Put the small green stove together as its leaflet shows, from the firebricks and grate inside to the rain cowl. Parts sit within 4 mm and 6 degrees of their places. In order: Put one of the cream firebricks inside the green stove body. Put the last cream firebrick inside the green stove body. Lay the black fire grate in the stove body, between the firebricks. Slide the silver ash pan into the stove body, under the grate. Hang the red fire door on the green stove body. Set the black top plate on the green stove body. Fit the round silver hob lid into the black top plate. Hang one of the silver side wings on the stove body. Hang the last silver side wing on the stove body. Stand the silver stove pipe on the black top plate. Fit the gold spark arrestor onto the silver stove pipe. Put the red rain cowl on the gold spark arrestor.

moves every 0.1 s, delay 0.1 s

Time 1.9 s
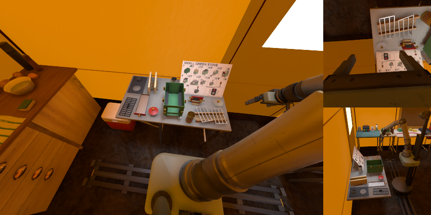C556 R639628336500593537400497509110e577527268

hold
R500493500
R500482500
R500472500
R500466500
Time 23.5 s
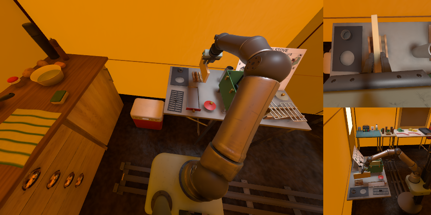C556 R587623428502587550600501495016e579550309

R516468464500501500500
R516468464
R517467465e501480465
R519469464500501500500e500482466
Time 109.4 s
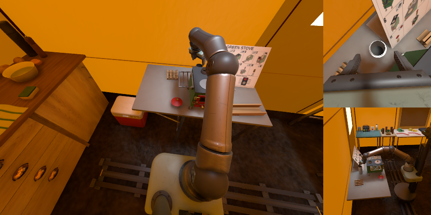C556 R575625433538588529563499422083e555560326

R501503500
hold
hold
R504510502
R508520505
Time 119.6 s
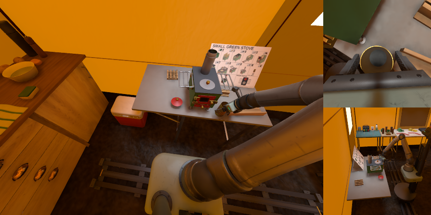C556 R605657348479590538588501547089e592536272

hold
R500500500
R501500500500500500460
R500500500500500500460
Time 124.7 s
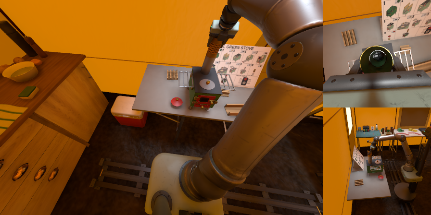C556 R577579401509590543598500478058e564529285

hold
hold
hold
hold
R499487494
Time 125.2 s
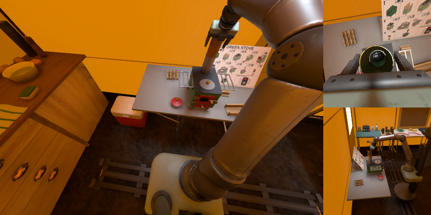C556 R577579400509590543598500478084e564529285

R497477487
R493484480
R489498476
R482511470500501500500
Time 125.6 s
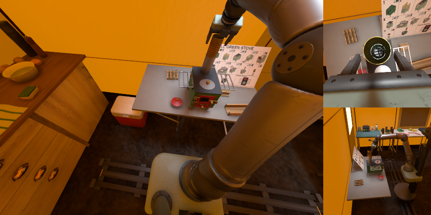C556 R576573395509590543598500479084e561526280

R476522465500502500490
R474527465500504500500
R472529467500505500486
R469530471500505499500
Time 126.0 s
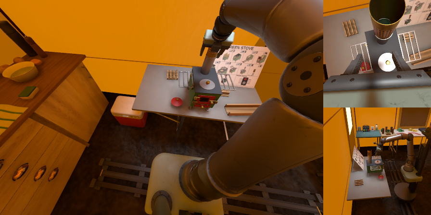C556 R566581381511589543597500475074e551521266

R469531474500506499491
R468533477500508500500
R467535480500509499491
R467537485501509499500
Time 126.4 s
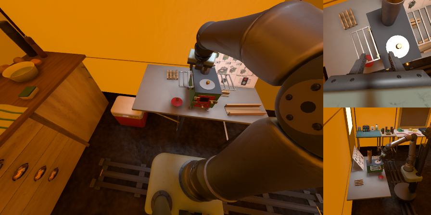C556 R550597368517589542593499464046e543519257

R469539489501510499500
R472542492501511499500
R474544495502511499500
R477546497503512499500
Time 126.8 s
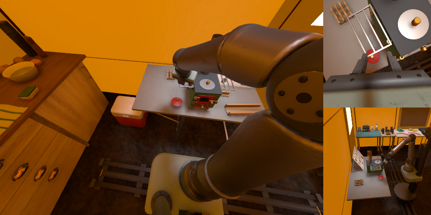C556 R538613364525588541587498452047e544520262

R481547499503514499500
R484547500504514499500e503517552
R488546501504514498500
R494539502504512498500
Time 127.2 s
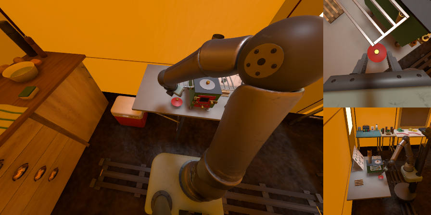C556 R529634363535585539576499435047e547525282

R498528504503508499500
R500514502502505500500
hold
R501500500500500500500
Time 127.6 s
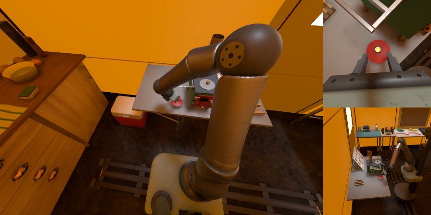C556 R527647364542583537567500425047e544532296

hold
R501501501
R505509503
R510518506
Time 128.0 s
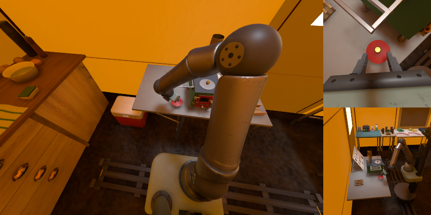C556 R528647365541583538567500426047e544532296

R510519507
R508515507
R505511505
R504508503
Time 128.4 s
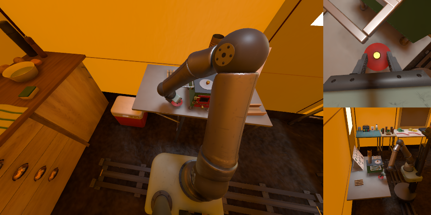C556 R532654367541583537567500426047e545535302

R502504502
hold
hold
R500500500500500500460
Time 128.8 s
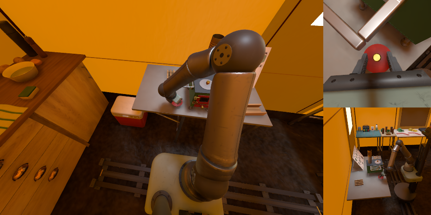C556 R533656368541583537567500426047e546537304

R500500500500500500460
R500500500500500500460
R500500500500500500481
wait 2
R499489498
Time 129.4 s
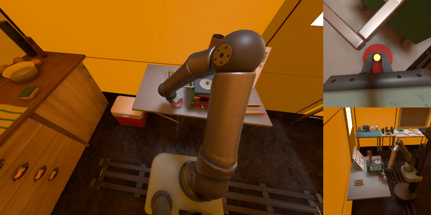C556 R533657368542583537567500426019e545537304

R497477493
R493472482
R490471473
R491465470
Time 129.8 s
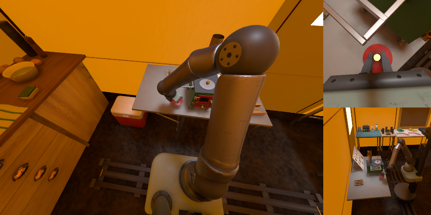C556 R532650366541583537567500426019e545532296

R494458472499499500500
R497454476
R499452481500499500500
R500450486500498500500
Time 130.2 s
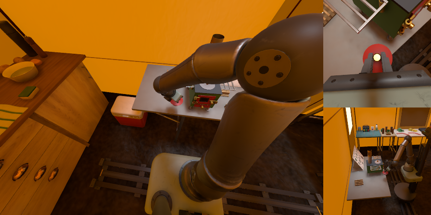C556 R528631352541583538568500427019e542522274

R502448489499497500500
R504448493499497500500
R506449496500497500500
R508449500500496500500
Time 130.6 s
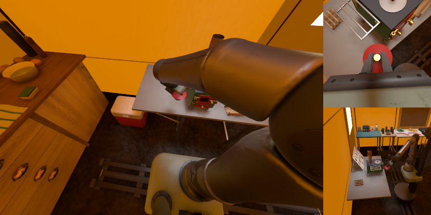C556 R529608347539584539571500429019e538519249

R510449503500496500500
R513451507500496500500
R515452511500495500500
R518454515499494500500
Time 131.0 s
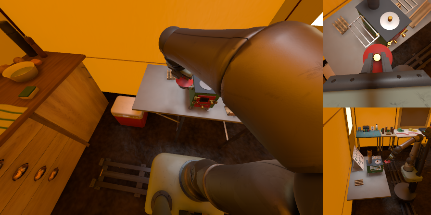C556 R533585348536584541575500434019e536520238

R520456518500494500500
R522459522500493500500
R524463525500492499500
R527467529500492499500
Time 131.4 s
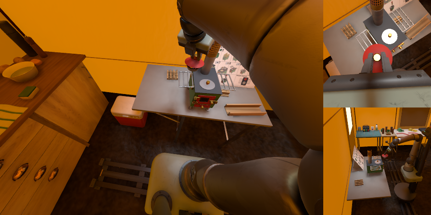C556 R542565356531585543581500442019e538519241

R529471531500492500500
R530476534501491500500
R531480536501490500500
R532485538501490500500
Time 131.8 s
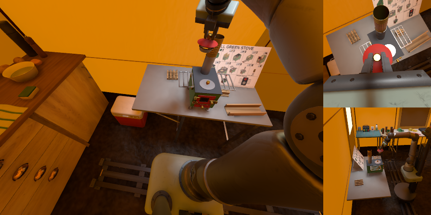C556 R555552369525585547588500453019e542519253

R533491539501490500500
R531496539502489499500
R530500538502489499500
R524504531502491499500
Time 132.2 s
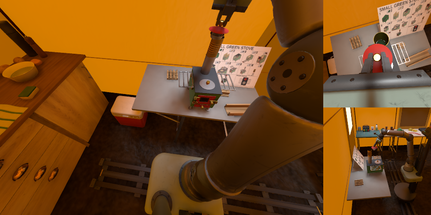C556 R567548384518584551594500466019e549521269

R516505523501493500500
R507502511501496500500
hold
R499499499
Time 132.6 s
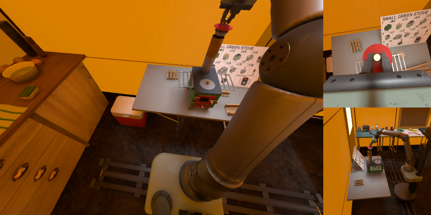C556 R577550397512583554598500479019e554525279

hold
hold
hold
R500504505499500500500
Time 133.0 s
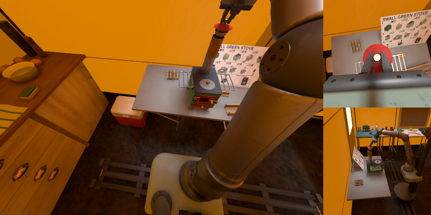C556 R577550397512583554598500479019e554524279

R501509509e507505510
R501511507499500500500e506503506
R501509501
R498509500
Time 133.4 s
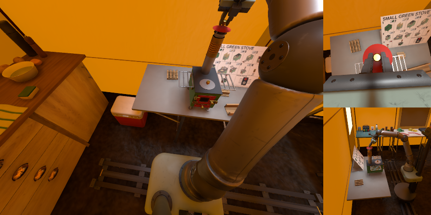C556 R577553399512584553598500479019e556526281

R499509499
R500505499
hold
hold
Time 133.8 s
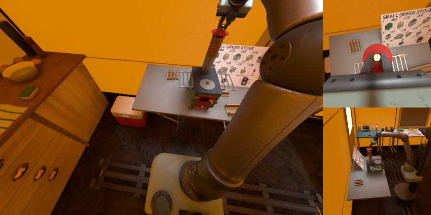C556 R577556399512584553598500479019e556525280

hold
R500500500500500500523
hold
hold
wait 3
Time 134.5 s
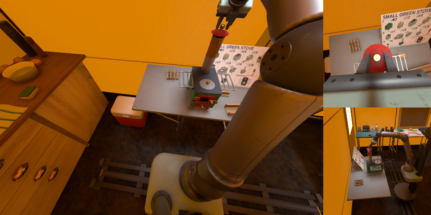C556 R577556399512584553598500479042e556525280

hold
hold
R499491494
R497482486500500500516
R495478476
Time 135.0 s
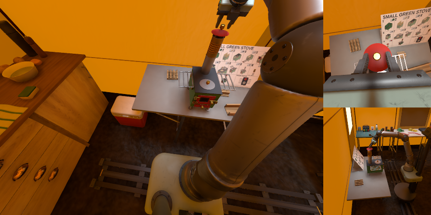C556 R577554397512584553598500479043e555525280

R494479469500500500516
R494480467
R494481469499500500508
R495485475
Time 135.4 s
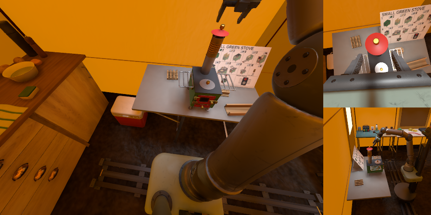C556 R574544384512584554598500479080e551521269

R497489481
R499495490500500500500
hold
R500500500
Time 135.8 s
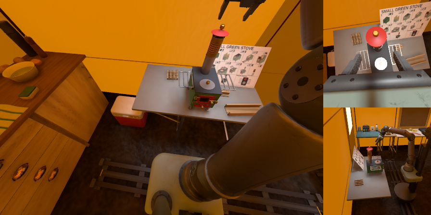C556 R573540377512584553598500479080e548520262

hold
hold
hold
hold
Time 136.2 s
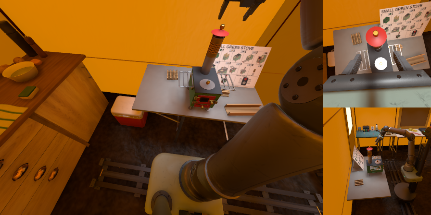C556 R573540377512584553598500479080e548520262

hold
hold
hold
hold
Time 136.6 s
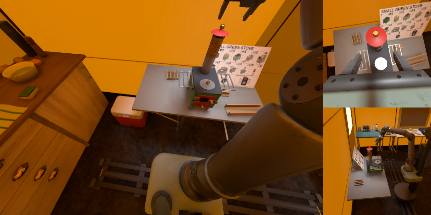C556 R573540377512584553598500479080e548520262

done
